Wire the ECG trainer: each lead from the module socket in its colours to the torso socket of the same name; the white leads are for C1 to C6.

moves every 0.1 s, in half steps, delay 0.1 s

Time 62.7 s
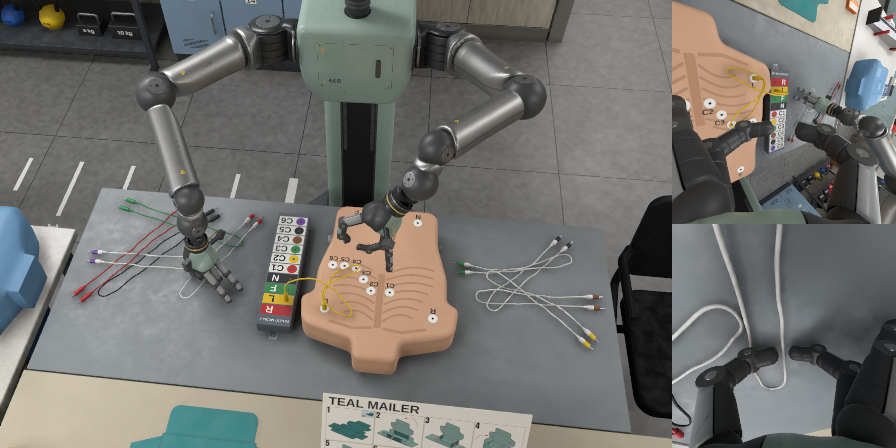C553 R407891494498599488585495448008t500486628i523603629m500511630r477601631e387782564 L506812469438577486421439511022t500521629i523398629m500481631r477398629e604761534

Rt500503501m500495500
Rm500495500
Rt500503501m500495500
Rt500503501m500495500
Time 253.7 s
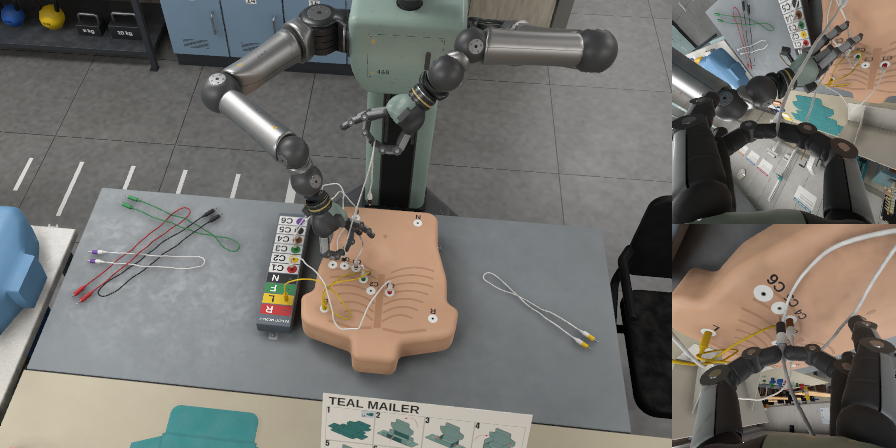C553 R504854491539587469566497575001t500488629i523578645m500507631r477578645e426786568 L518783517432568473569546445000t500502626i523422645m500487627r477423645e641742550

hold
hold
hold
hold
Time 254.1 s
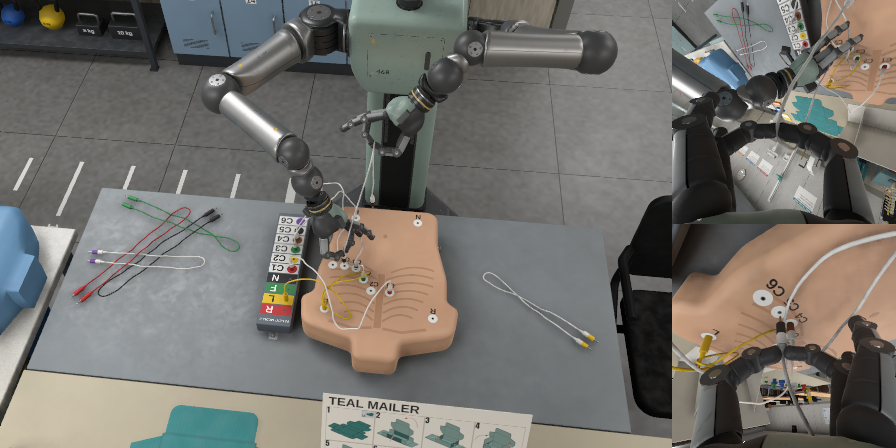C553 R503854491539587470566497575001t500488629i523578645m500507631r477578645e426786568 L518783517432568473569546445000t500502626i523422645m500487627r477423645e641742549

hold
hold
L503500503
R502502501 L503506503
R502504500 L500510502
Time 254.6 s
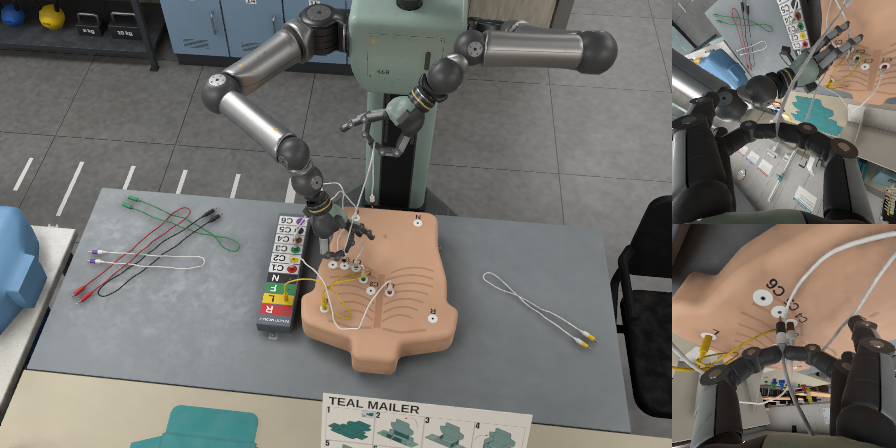C553 R503854491539587470566497575001t500488629i523578645m500507631r477578645e426786568 L518784517432568473569546445000t500502626i523422645m500487627r477423645e641743549

R502504500 L500510502
R502504500 L500510502
R500504502 L501510504
R500504502 L501508504
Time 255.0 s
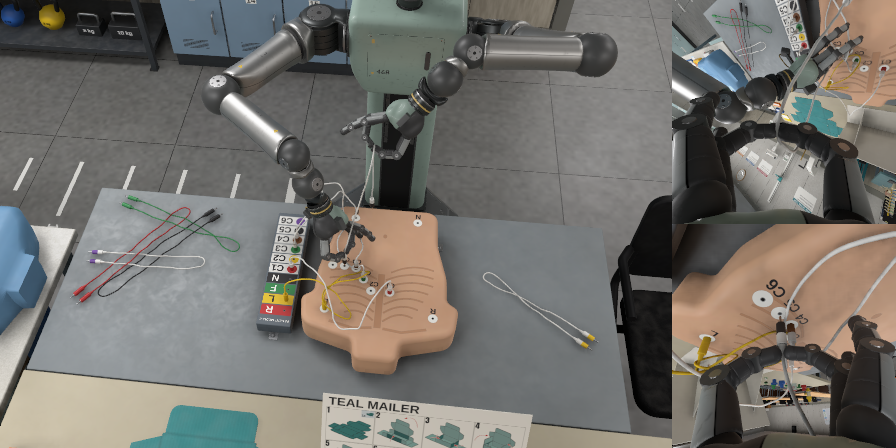C553 R504855491539587470566497575001t500488629i523578645m500507631r477578645e426787568 L518786517432568473569546445000t500502626i523422645m500487627r477423645e641744549

R500506502 L502506501
R500506502 L502504501
R500506502
R500504502
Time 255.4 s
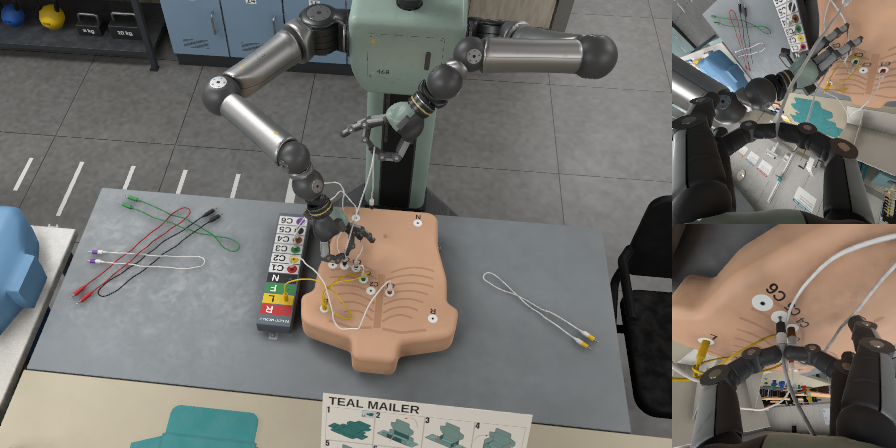C553 R504856491539587470566497575001t500488629i523578645m500507631r477578645e426788568 L518788517432568473569546445000t500502626i523422645m500487627r477423645e641744548

hold
hold
R501504504t500519486i500501499m500472476r500501500
R501508504t500523480m500466466
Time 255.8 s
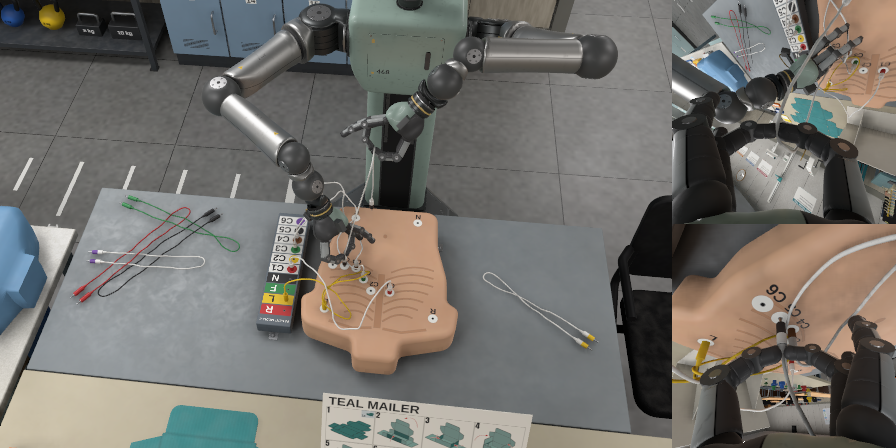C553 R504857491539587470566497575001t500489629i523578645m500507631r477578645e426788568 L518788517432568473569546445000t500502626i523422645m500487627r477423645e641744548

R499510504t500524480
R500510502m500465465r500499500
R501512504i500499500
R501516504
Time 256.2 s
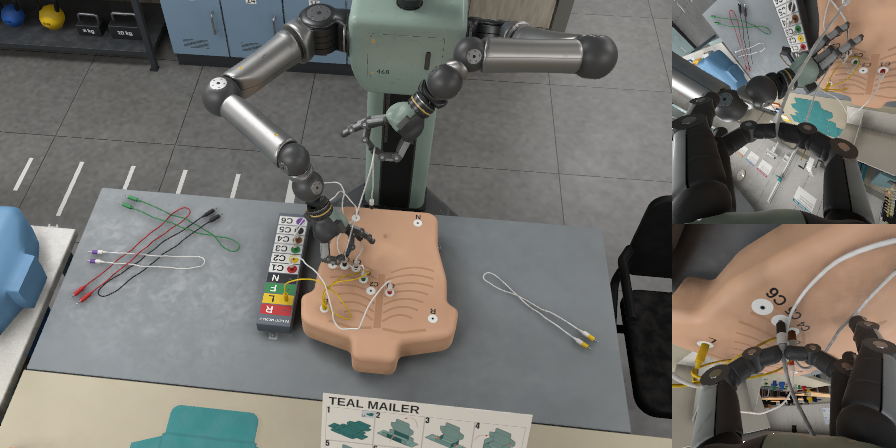C553 R504858491539587469566497575001t500489629i523578644m500508631r477578645e426789568 L518788517432568473569546445000t500502626i523422645m500487627r477423645e641744548

R499518502
R500520502
R501520504
R501524504
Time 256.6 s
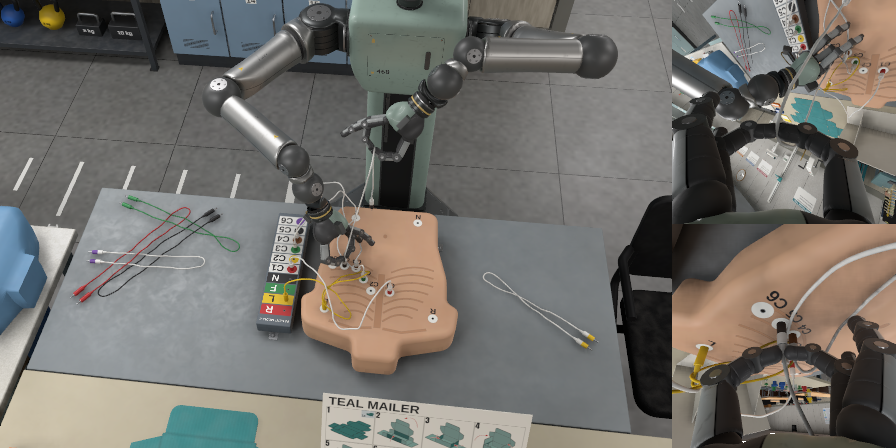C553 R504859491539587469566498575001t500489629i523577645m500508631r477578645e426789568 L518788517432568473569546445000t500502626i523422645m500487627r477423645e641744548

R501528504
R501532504
R501536506 L500500498
R501540506e505510495
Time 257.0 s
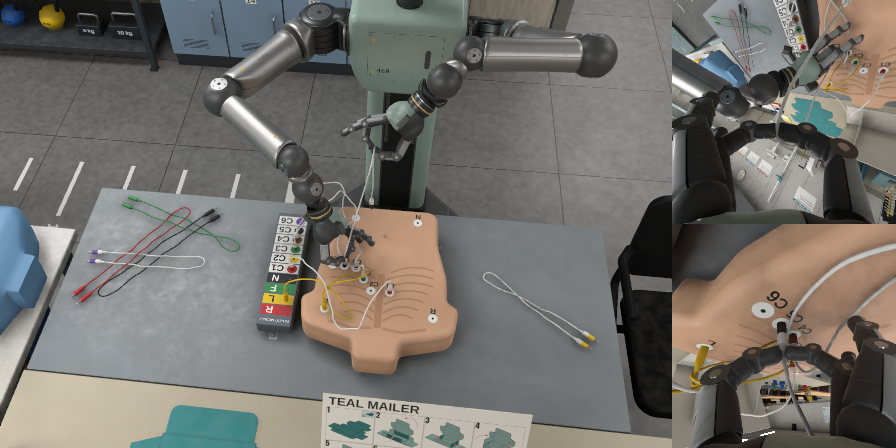C553 R504859491539586468566498575001t500489629i523577645m500508631r477578645e426790568 L518788517432568473569546445000t500502626i523422645m500487627r477423645e641745548

R500544506 Le499496502
R500500498500500500500e501504498
hold
R501502498
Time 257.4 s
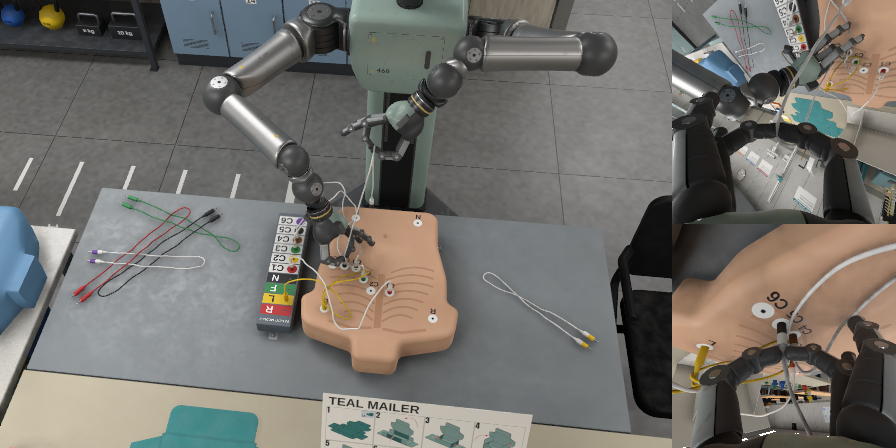C553 R504859490539587468566498575001t500489629i523577645m500508631r477578645e426789568 L518788517432568473569546445000t500502626i523422645m500487627r477423645e641744549

hold
hold
hold
R500498502
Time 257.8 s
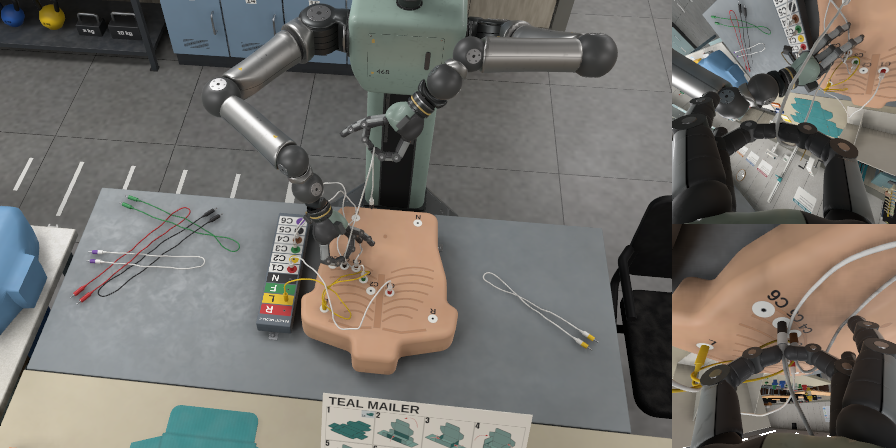C553 R504859490539586468566498575001t500489629i523577645m500508631r477578645e426789568 L518788517432568473569546445000t500502626i523422645m500487627r477423645e641744549

hold
hold
hold
hold
R500498502
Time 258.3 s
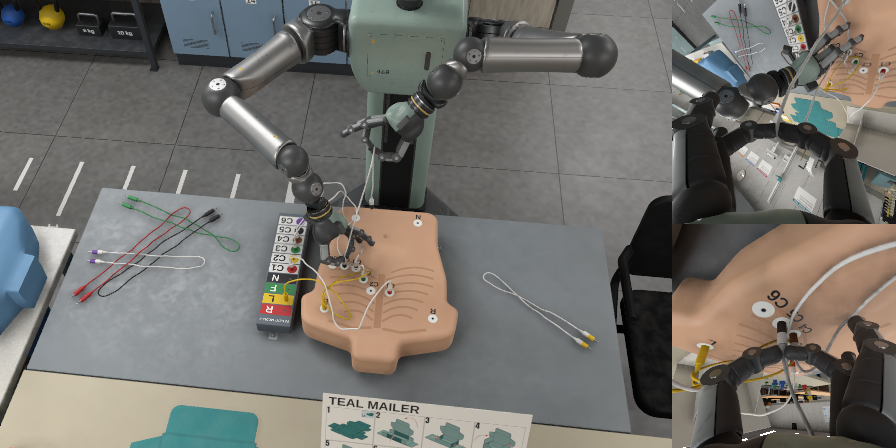C553 R503859491539586468566498575001t500489630i523577645m500508631r477578645e426789568 L518788517432568473569546445000t500502626i523422645m500487627r477423645e641744549

hold
Rt500524479
hold
Rt500523480i500502500m500466466r500501500
Rt500515488i500510496m500476480r500509496
Rt500502497i500515492m500496495r500518490
Rt500495500i500520487m500507499r500518489
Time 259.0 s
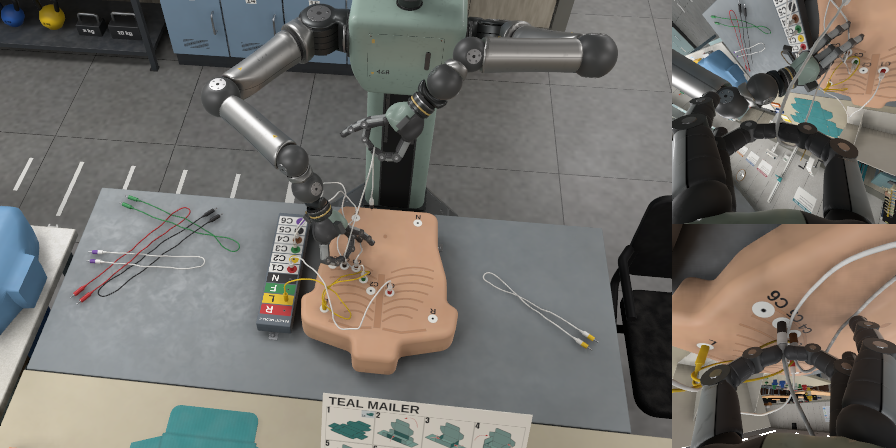C553 R503859491539586468566498575001t500489630i523583643m500507631r477582643e425789569 L518788517432568473569546445000t500502626i523422645m500487627r477423645e641744549

Rt500494500i500516488m500508499r500516489
Rt500493500i500512491m500509500r500510492
Rt500496500m500504501
Rt500499499
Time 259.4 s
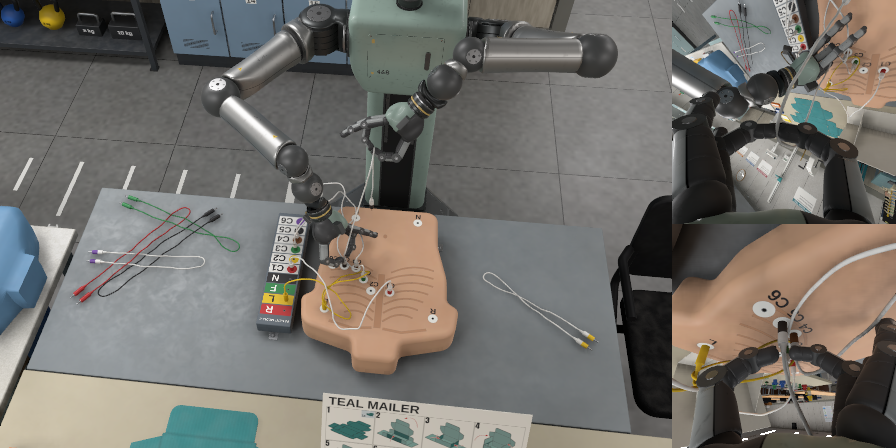C553 R503859491539586468566498575013t500484629i523601630m500515630r477601631e425789569 L518788517432568473569546445000t500502626i523422645m500487627r477423645e641744549

R498494507t500499500m500501500
R488482519t500496500m500504500
R482468535500498500500
R481458554500494500500m500503500
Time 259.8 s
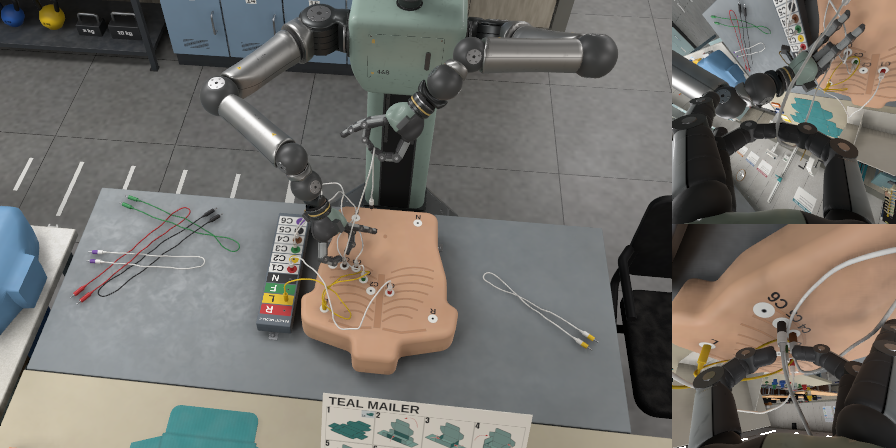C553 R501855494539586468566498575019t500481629i523603629m500518631r477602629e422788572 L518788517432568473569546445000t500502626i523422645m500487627r477423645e641744549

R488452575500486498500
R498450591497472497500
R508452597497462497500
R519458592498456499500
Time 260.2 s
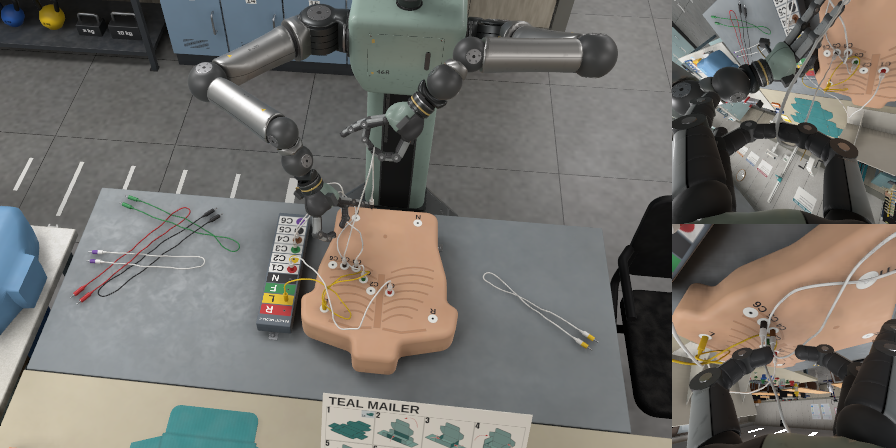C553 R500845513546585474550499586022t500479629i523603629m500519631r477602629e414785583 L518788517432568473569546445000t500502626i523422645m500487627r477423645e641744549

R529464573498460499500
R536472547500470498500e501486496
R535480524500480498500e509488485
R521490511e506492490 L502500501
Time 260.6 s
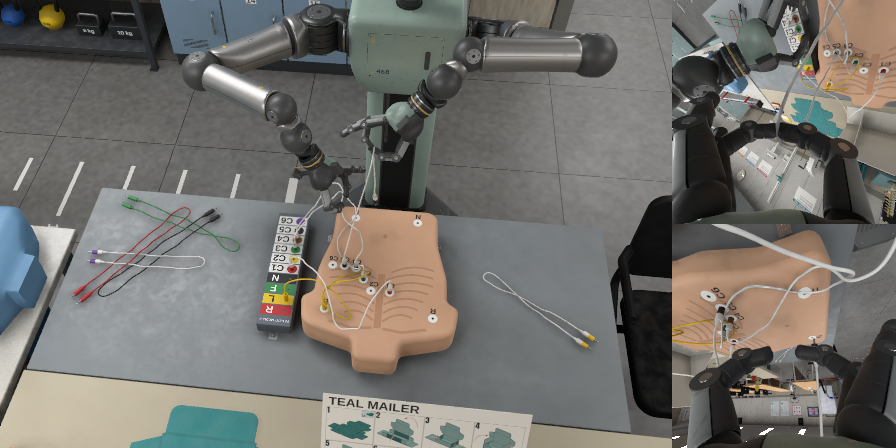C553 R505839524551584483530500595022t500479629i523603629m500519631r477602629e413782584 L518788517432568473569546445000t500502626i523422645m500487627r477423645e641743549

hold
hold
hold
hold
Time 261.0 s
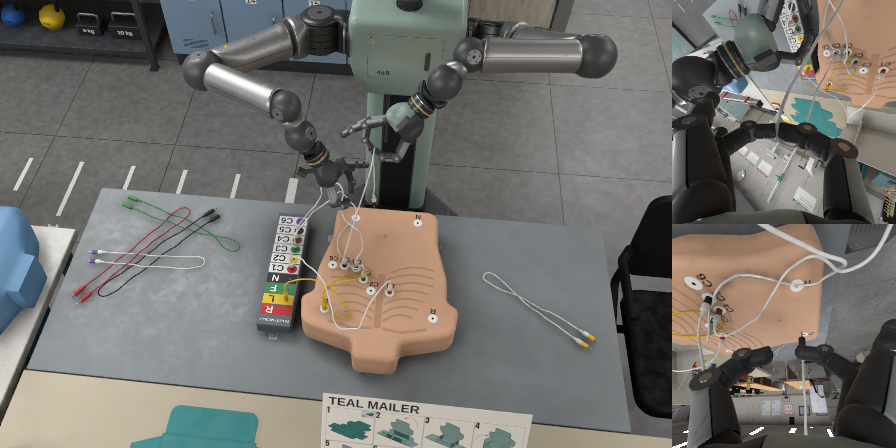C553 R507839525552584484528500596022t500479629i523603629m500519631r477602629e413781584 L518788517432568473569546445000t500502626i523422645m500487627r477423645e641744549

hold
hold
hold
hold
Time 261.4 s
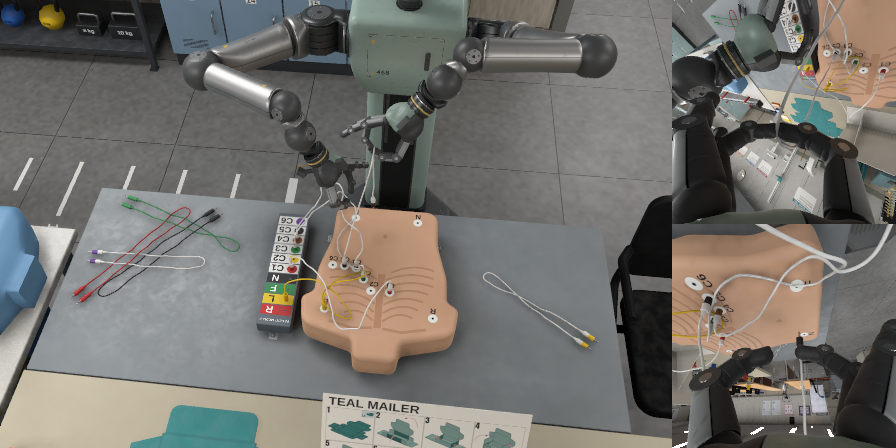C553 R507839525552584484528500596022t500479629i523603629m500519631r477602629e413782584 L518788517432568473569546445000t500502626i523422645m500487627r477423645e641744549

hold
hold
hold
hold
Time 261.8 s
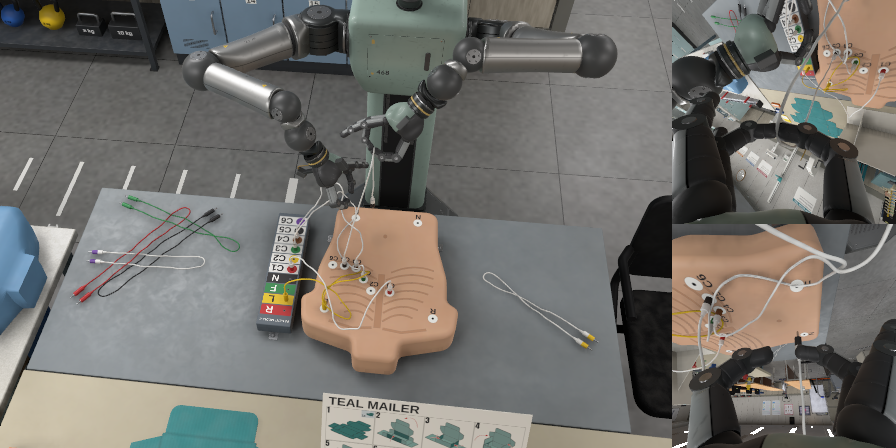C553 R507839525552584484528500596022t500479629i523603629m500519631r477602629e413782584 L518788517432568473569546445000t500502626i523422645m500487627r477423645e641744549

hold
hold
hold
R495484503
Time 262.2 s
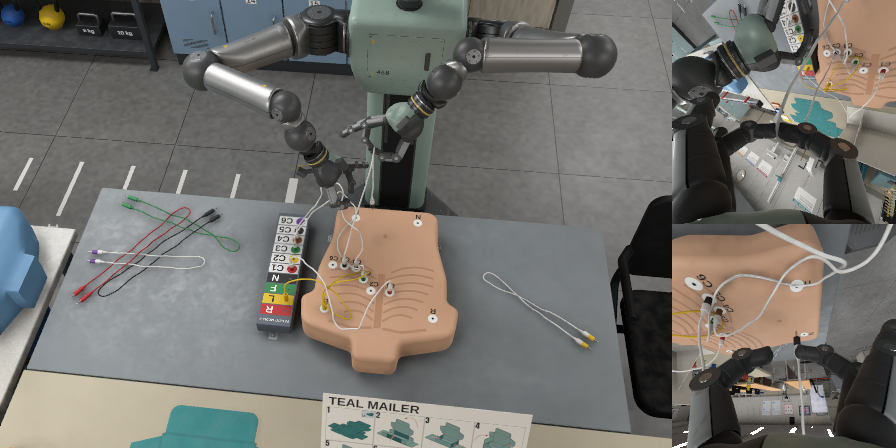C553 R507839525552584484528500596022t500479629i523603629m500519631r477602629e413782584 L518788517432568473569546445000t500502626i523422645m500487627r477423645e641744549

R491468504
R491462504
R493466504
R497474503
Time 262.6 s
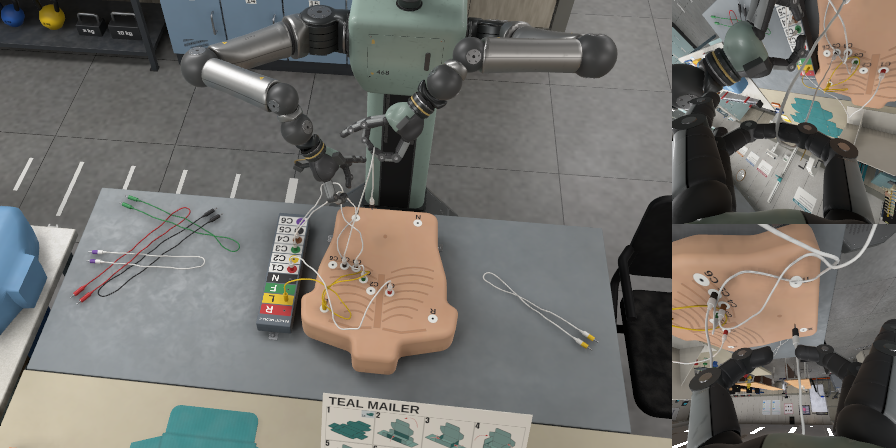C553 R505832525552584484528500596022t500479629i523603629m500519631r477602629e412779586 L518788517432568473569546445000t500502626i523422645m500487627r477423645e641744549

R500486502
R502492501
hold
R500498502
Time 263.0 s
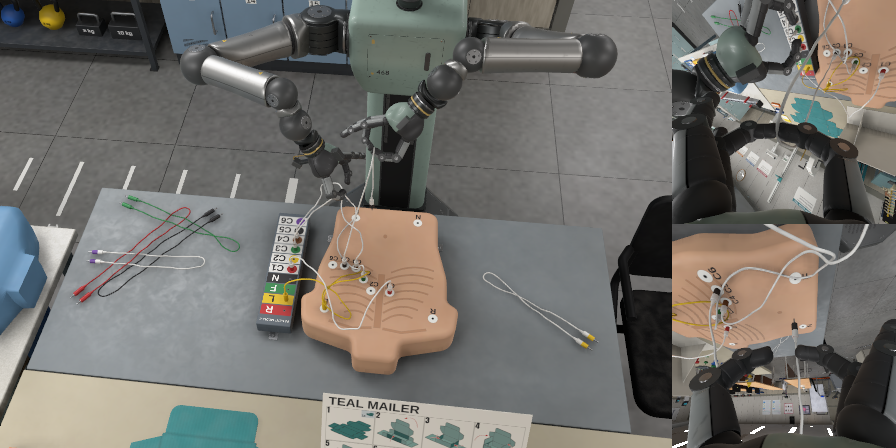C553 R504830525552584484528500596022t500479629i523603629m500519631r477602629e412778586 L518788517432568473569546445000t500502626i523422645m500487627r477423645e641744549

hold
R503500503
R513512509
R524524515
R532530513
R537530509
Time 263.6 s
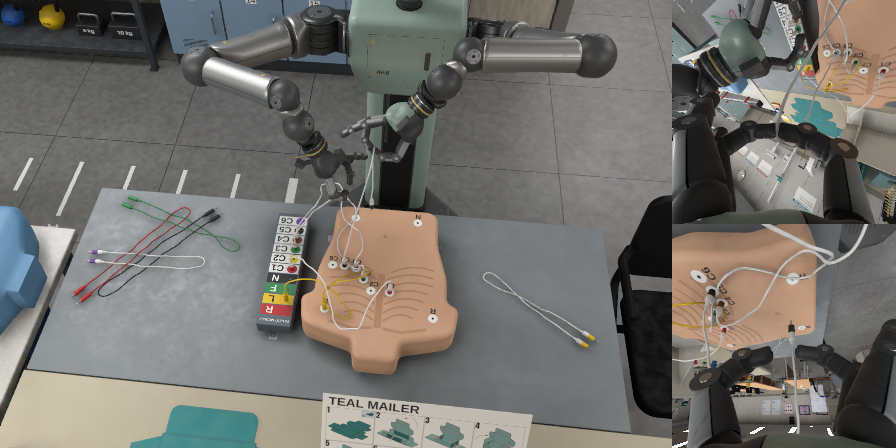C553 R508834527552584484528500596022t500479629i523603629m500519631r477602629e413780584 L518788517432568473569546445000t500502626i523422645m500487627r477423645e641744549

R542528504
R545524499
R542516494
R537510493
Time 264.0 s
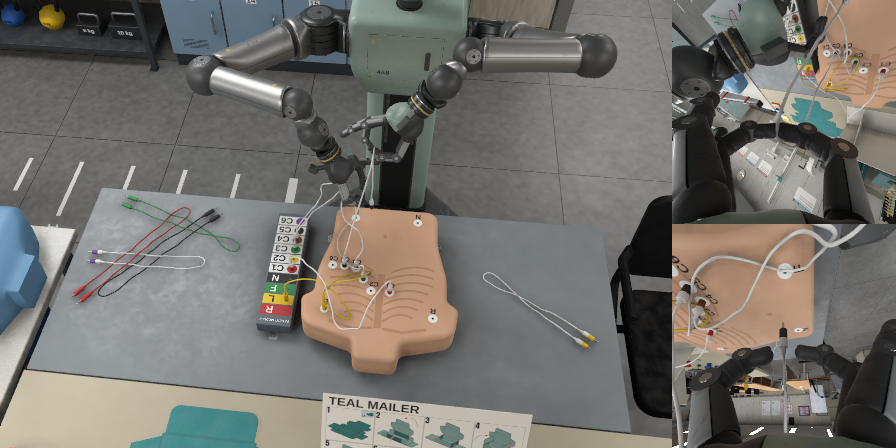C553 R517840527552584485528500596022t500479629i523603629m500519631r477602629e418783577 L518788517432568473569546445000t500502626i523422645m500487627r477423645e641744549

R528504495500500498500
R516502498t500503500m500498500
R506500500500500500500t500506500m500495500
hold
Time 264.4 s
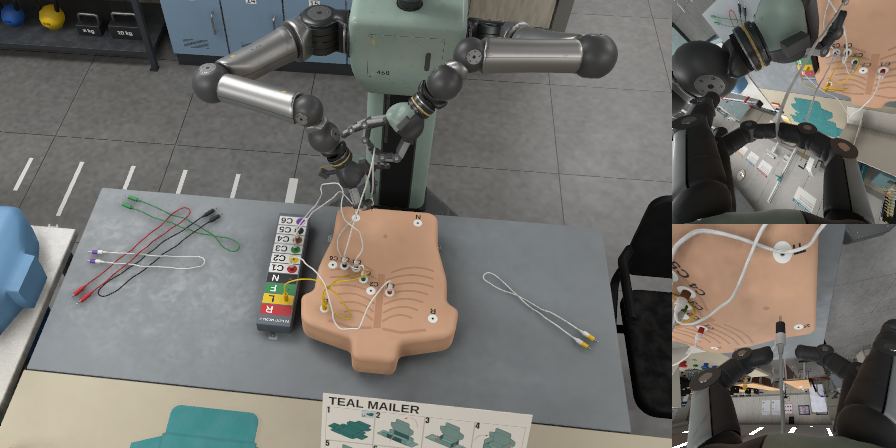C553 R522841526552584485528500596019t500481629i523603629m500518631r477602629e420783574 L518788517432568473569546445000t500502626i523422645m500487627r477423645e641744549

Rm500495500
Rt500503500m500495500
Rt500502500m500495500
Rt500503500m500495500
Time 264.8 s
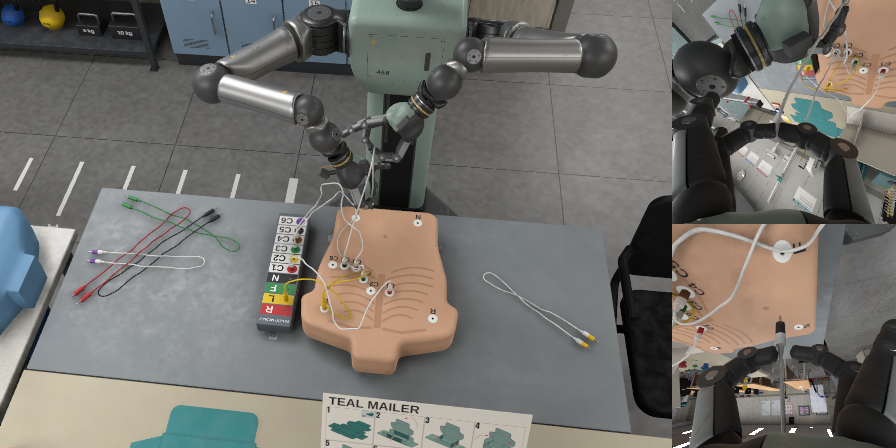C553 R522841526552584485528500596009t500485629i523603629m500512631r477602629e420783574 L518788517432568473569546445000t500502626i523422645m500487627r477423645e641744549

Rt500504500m500495500
Rt500504500m500495500
Rt500504500m500495500
Rt500502498m500496497
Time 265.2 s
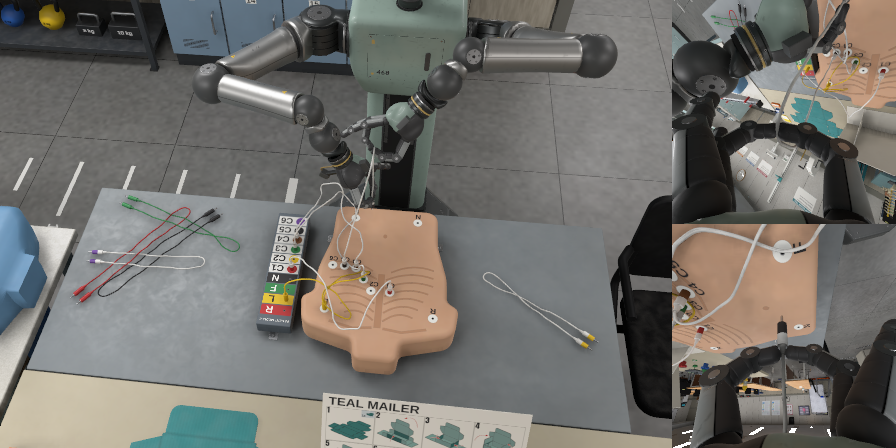C553 R522841526552584485528500596002t500488630i523603629m500508632r477602629e420783574 L518788517432568473569546445000t500502626i523422645m500487627r477423645e641744549

Rt500507495i500497502m500488492r500497503
Rt500512492i500494505m500481487r500494505
Rt500513492i500494505m500480486
Ri500494505r500494505
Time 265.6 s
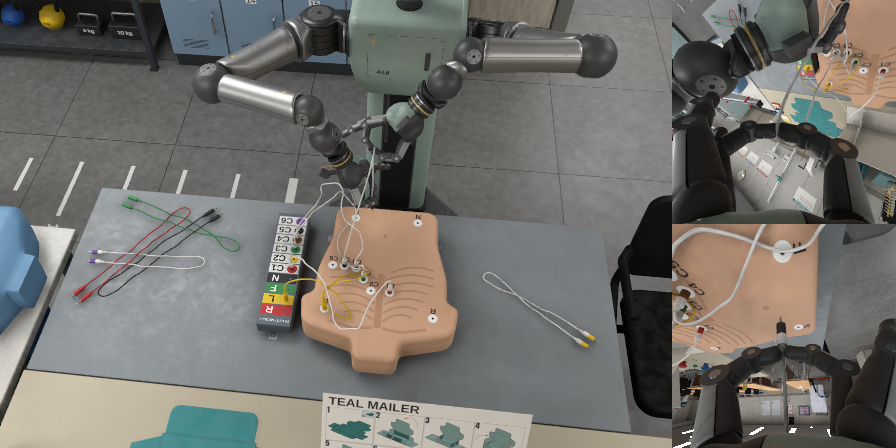C553 R522841526552584485528500596001t500489629i523599632m500508631r477599632e420783574 L518788517432568473569546445000t500502626i523422645m500487627r477423645e641744549

Rt500513491i500494505r500494505
Ri500493505m500479485r500494505
Ri500493505r500494505
hold
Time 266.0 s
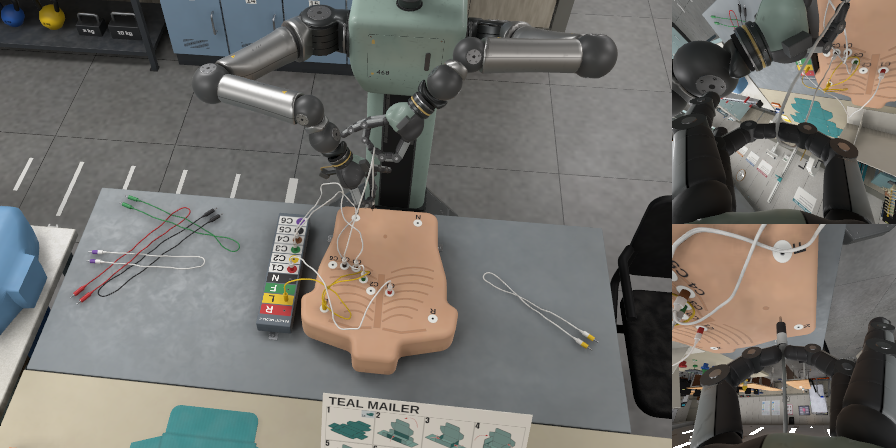C553 R522841526552584485528500596001t500489629i523591639m500508631r477592638e420783574 L518788517432568473569546445000t500502626i523422645m500487627r477423645e641744549

R499498502i500495503r500497502 L500498502502498500500
R481498505 L497502503507492496500
R458498506500504500500 L493508504513486493500
R435500506500510500500i500497501e463498548 L486516503519478487500
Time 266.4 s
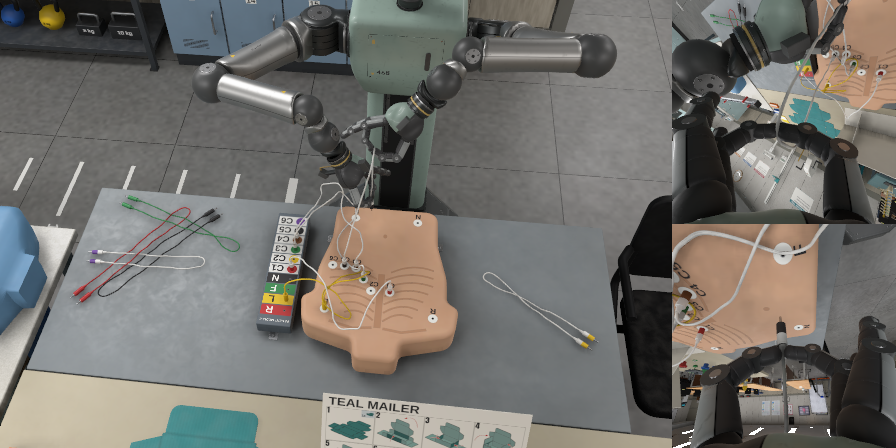C553 R517841526552584484529500596001t500489629i523586642m500508631r477587641e417783578 L518789517436572473573547451000t500502626i523422645m500487627r477423645e638743548

R418502508502516501500e459498560 L482522502525470484500
R402506510503526503500i500497502e458498572 L476534502528466481500
R391514511505534505500i500495502 L473550500534462479500
R391524509505536505500 L470568497536458479500
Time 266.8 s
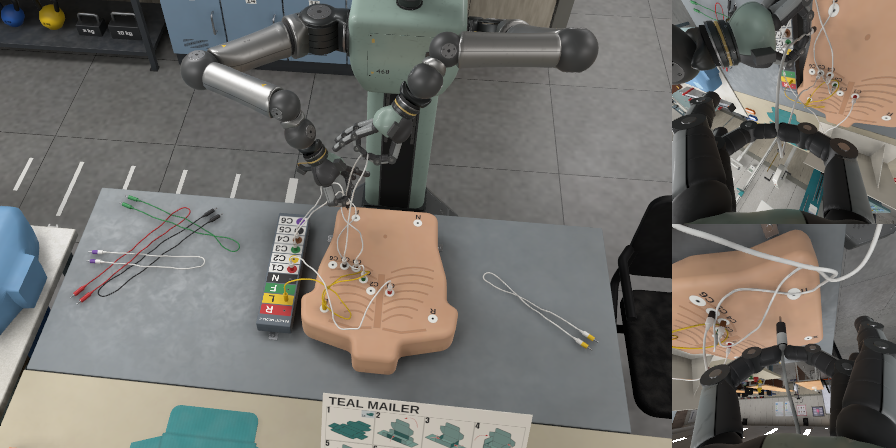C553 R499842527548585478544499590001t500489629i523583643m500508631r477587641e408783594 L514796517451583475587544477000t500502626i523422645m500487627r477423645e621737545

R397536509505536505500i500498501 L470586495535458477500
R413550507503530503500i500498501 L472598497534460479500e395528477
R432560507501522504500 L477604498532460480500
R456564505500512502500 L484594500527466483500
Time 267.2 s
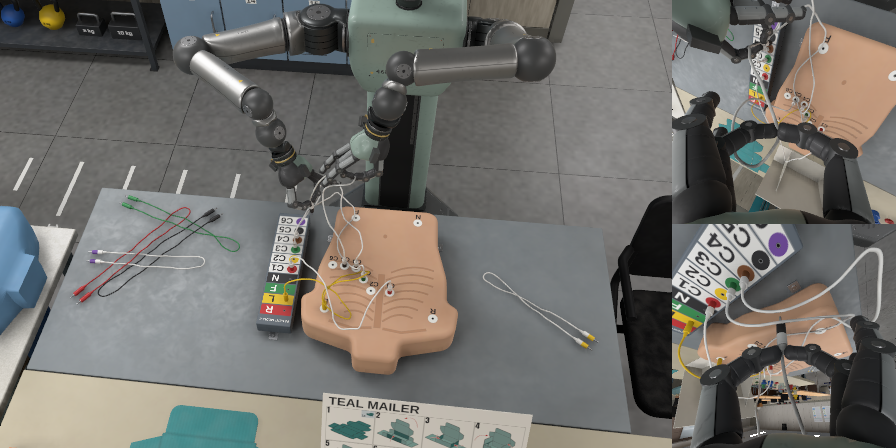C553 R477852528539587470564497577001t500489629i523579645m500508631r477587641e403787608 L507816516472595487594530517000t500502626i523422645m500487627r477423645e598743540

R474562504 L490580500523474486500
R488550503 L494558500517480492500
R497538503 L496540501511486493500
R500518502 L499518502505494497500
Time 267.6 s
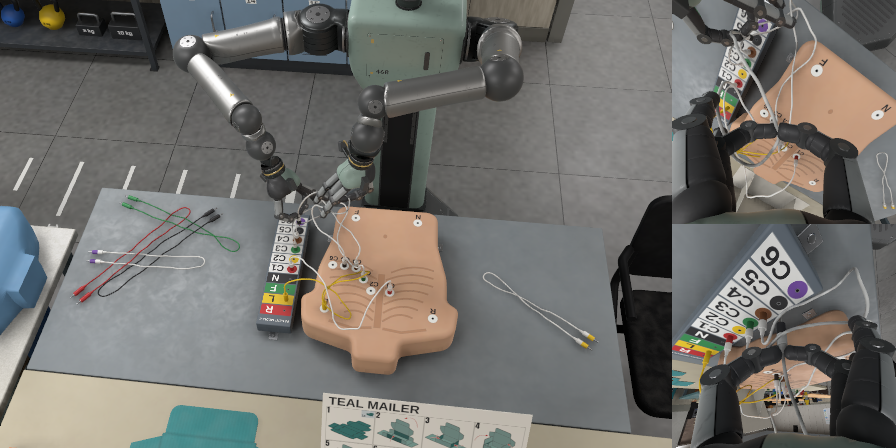C553 R472865528538587469567497574001t500489629i523578645m500508631r477587641e402790611 L505832515483599499591516539000t500502626i523422645m500487627r477423645e588751537

hold
R502498501
hold
hold
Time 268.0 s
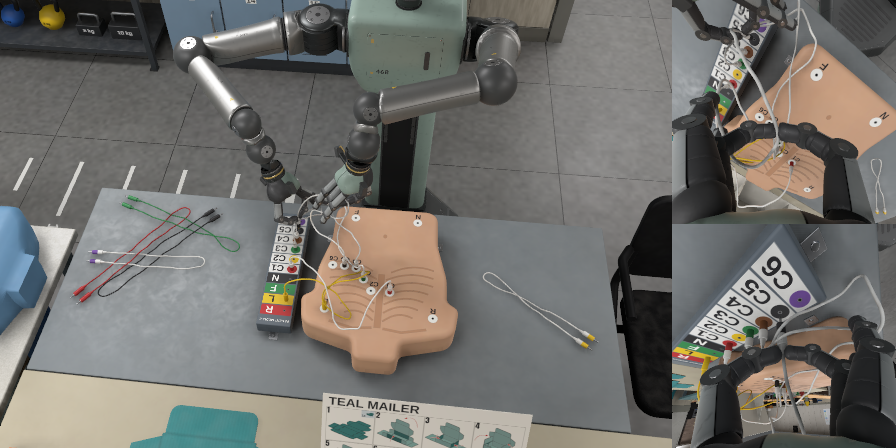C553 R471866529538587469567498574001t500489629i523578645m500508631r477587641e402791611 L504834516484599500590515540000t500502626i523422645m500487627r477423645e587752537

hold
R502502501 L502500501
R502506501 L502506501
R500506502 L502510501
R500506502 L503510503
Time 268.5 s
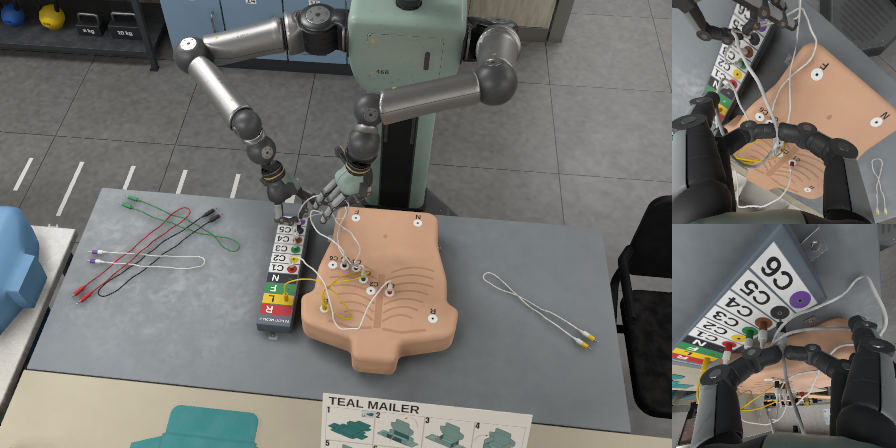C553 R471867528538587469567498574001t500489629i523578645m500508631r477587641e402791611 L504835515484599500590515540000t500502626i523422645m500487627r477423645e587753536

R502506501 L503510503
R502506501 L502510501
R502506501 L502508501
R502508501 L502506501
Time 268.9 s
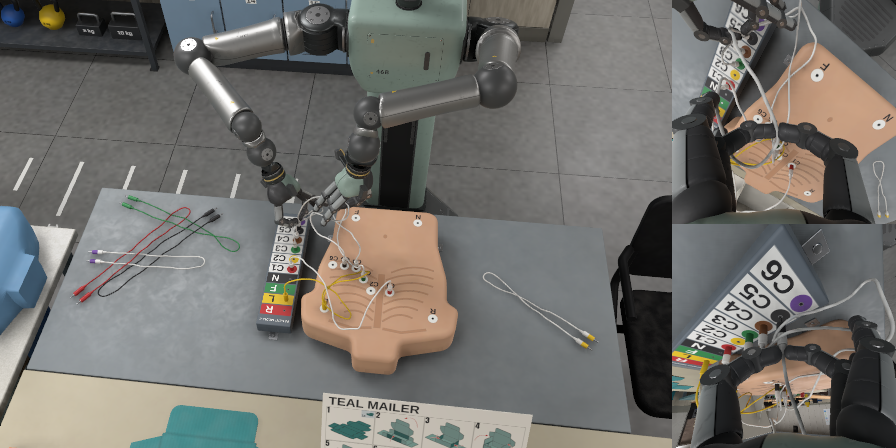C553 R471869528538587469567498574001t500489629i523578645m500508631r477587641e402792611 L504837515484599500590515540000t500502626i523422645m500487627r477423645e587754536

L502504501
hold
hold
L502498501
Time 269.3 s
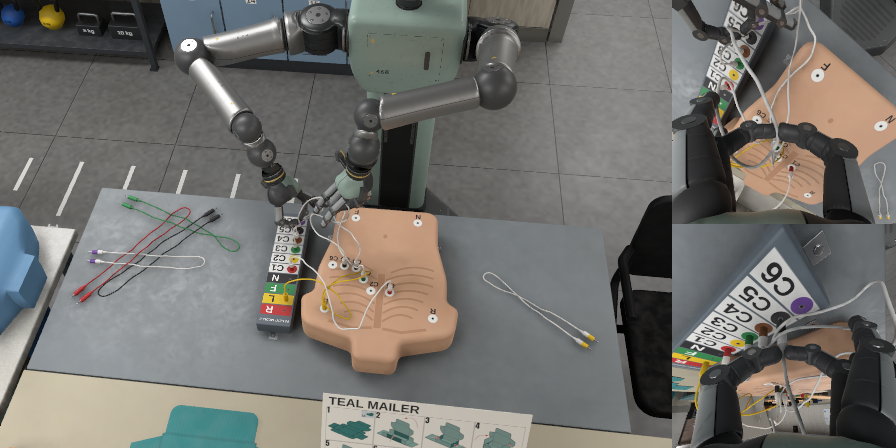C553 R471869528538587469567498574001t500489629i523578645m500508631r477587641e402792611 L504838515484599500590515540000t500502626i523422645m500487627r477423645e587755536

hold
R500504502t500519486i500501499m500471476r500503498
R500508502t500523481m500466466
R500512502t500524480m500465465r500502498
R502512501i500499500
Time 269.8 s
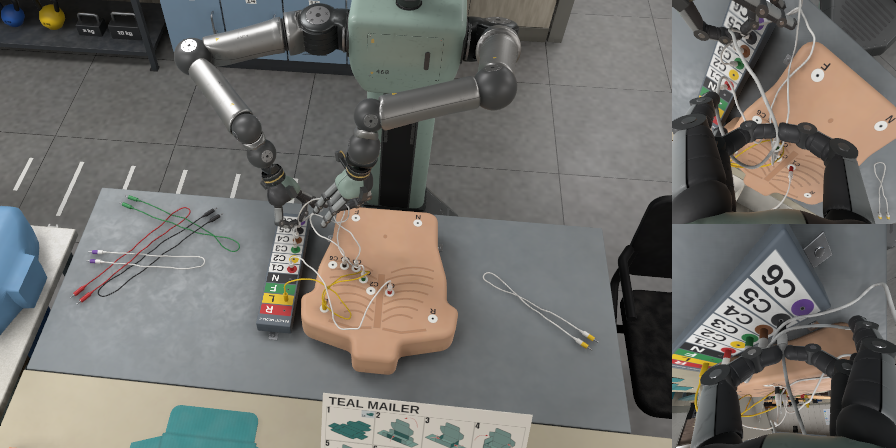C553 R471870528538587469567498574001t500489629i523579644m500508631r477588641e402792611 L504838515484599500590515540000t500502626i523422645m500487627r477423645e587755536

R501514504r500501499
R501518504
R501520504502500501500
R502518501
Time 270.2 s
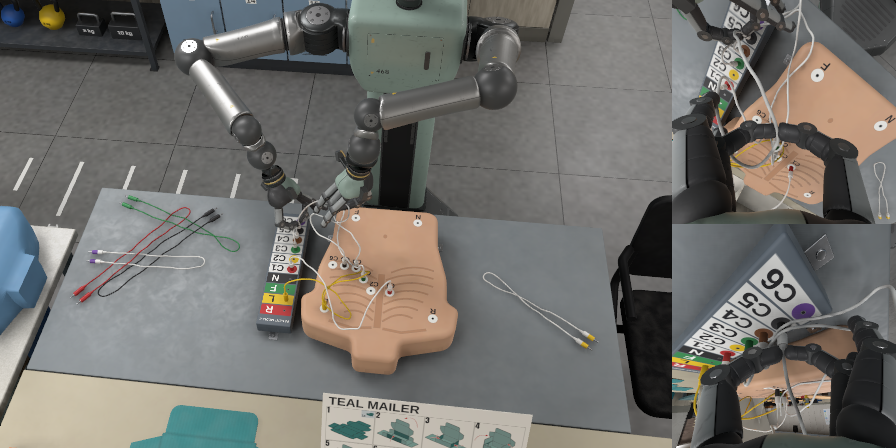C553 R471872528538587468567498574001t500489629i523577645m500508631r477584643e402793610 L504838516484599500590515540000t500502626i523422645m500487627r477423645e587755536

R503520503
R503524503
R503530503
R503534503
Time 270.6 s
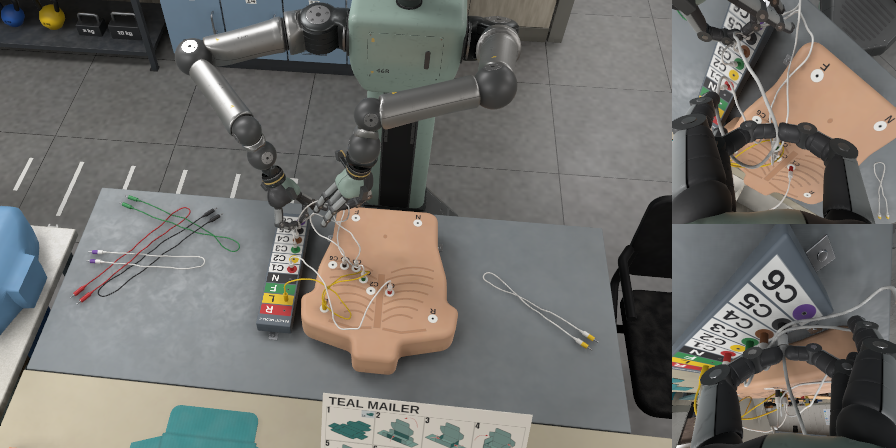C553 R471872528538587468567499574001t500490629i523577645m500509631r477584643e402793610 L504838516484599500590515540000t500502626i523422645m500487627r477423645e587755536

R503538503
R502500501502500500500
hold
hold
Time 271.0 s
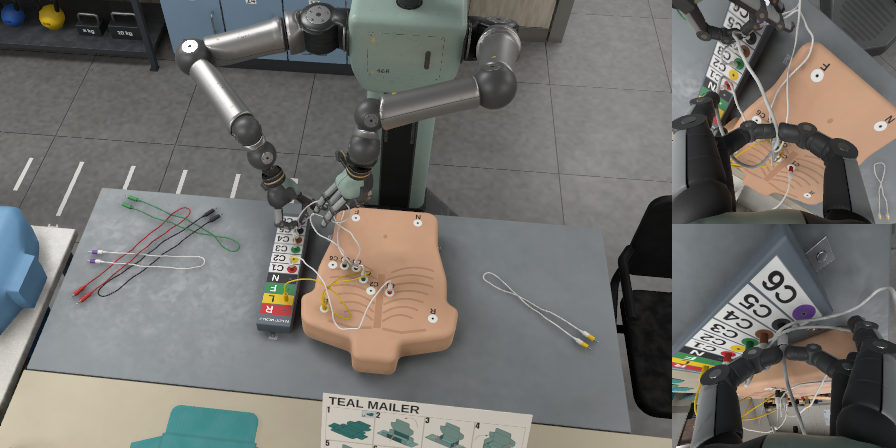C553 R471872528538587469567498574001t500490629i523577645m500508631r477584643e402793610 L504838515484599500590514540000t500502626i523422645m500487627r477423645e587755536

hold
hold
hold
R502498501
hold
